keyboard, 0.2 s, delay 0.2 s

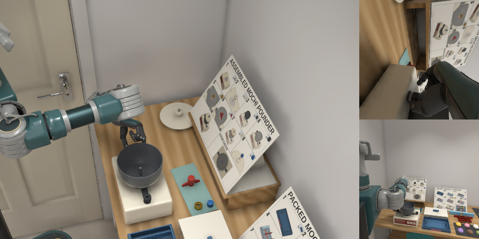R -125 1330 1157, 24 63 -74, 96 -7 26, 24, tips 12 18 125, 15 70 125, 7 43 74, -10 40 66, -21 39 59. Base. Camera 1449, 2 71 70, 100 -3 0

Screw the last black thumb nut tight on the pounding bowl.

> d12 s15 x6
